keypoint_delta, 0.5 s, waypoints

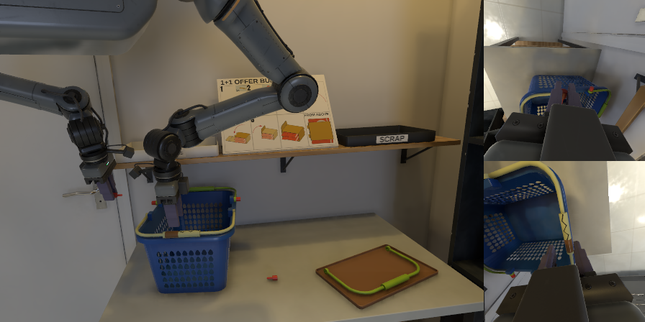R -193 312 714, 0 98 21, -1 21 -98, 36. L -403 268 802, 0 94 34, 1 -34 94, 13. Base. Camera 1372, -1 23 97, 100 5 0

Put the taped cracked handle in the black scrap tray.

R502544500499501500499501500 L500500501500504487500495511 B500500500
